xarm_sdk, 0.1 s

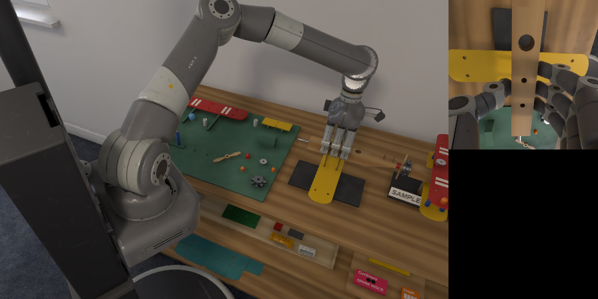R 666 -52 929, -6 -4 -100, -86 -50 8, 27, tips 0 -26 175, 30 24 177, 0 23 177, -30 24 177. Base. Camera -50 -518 1636, 40 63 -67, 84 -55 -2
arm.set_servo_cartesian([665.9, -51.5, 928.9, 175.7, -0.3, -59.6])
arm.set_gripper_position(148)
arm.move_thumb(0.0, -26.4, 175.3)
arm.move_index(30.3, 23.5, 177.3)
arm.move_middle(0.0, 23.4, 177.3)
arm.move_ring(-30.3, 23.5, 177.4)
base.move(0.0, 0.0, 0.0)

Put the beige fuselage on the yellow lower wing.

arm.set_servo_cartesian([665.9, -51.4, 925.7, 175.4, 0.1, -59.6])
arm.set_gripper_position(63)
arm.move_thumb(0.0, -9.9, 169.9)
arm.move_index(30.3, 14.4, 174.5)
arm.move_middle(0.0, 13.0, 173.7)
arm.move_ring(-30.3, 14.4, 174.6)
